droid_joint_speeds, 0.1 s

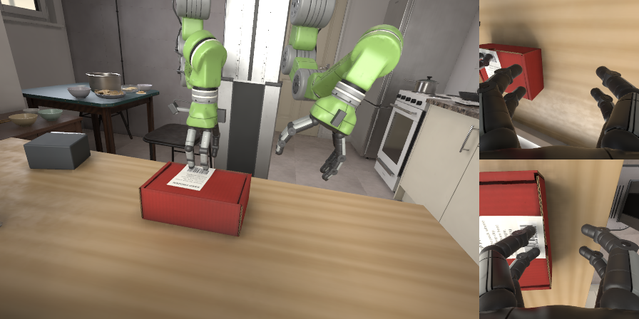R joints -25 -18 73 54 125 143 -33, 441 -26 844, -4 0 -100, -100 -2 4, 63, tips 18 -40 147, 18 39 146, -18 39 147, -18 -38 146. L joints 17 -16 72 60 128 165 10, 472 222 894, 2 -37 -93, -2 93 -37, 103, tips 18 59 147, 18 -59 147, -18 -60 147, -18 59 147. Torso joints 673. Base. Camera 1007 158 1103, -91 -14 -40, -19 98 9

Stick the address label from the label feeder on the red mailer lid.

[0.07, -0.21, 0.68, -0.24, -0.40, 0.46, -0.44, 0.46, 0.000, 0.000, 0.000, 0.000, 0.000, 0.000, 0.000, 0.000, 0.000, 0.000, 0.009, -0.005, 0.00, -0.05, 0.04, 0.02, -0.01, 0.01, -0.01, 0.19, 0.000, 0.000, 0.000, 0.000, 0.000, 0.000, 0.000, 0.000, 0.000, 0.000, 0.000, 0.000, 0.001, 0.000, 0.000, 0.00]
